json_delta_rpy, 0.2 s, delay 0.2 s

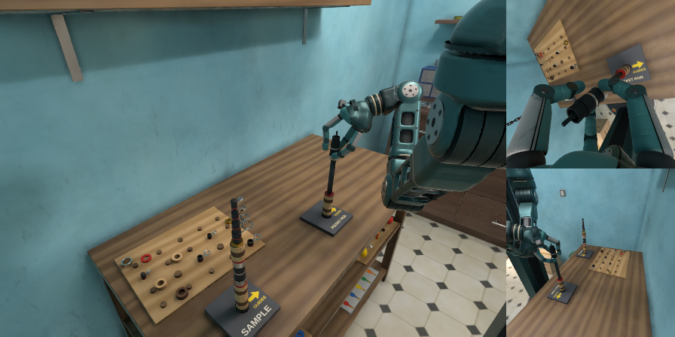R 377 -284 262, 40 37 -84, -80 -30 -52, 27, tips 0 -19 150, 19 11 152, -20 12 152. Base. Camera 110 446 625, 53 -69 -49, -80 -60 -3

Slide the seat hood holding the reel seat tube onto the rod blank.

{"arm": {"position": {"x": 0.3, "y": 0.4, "z": -29.1}, "grip": 0.08}}
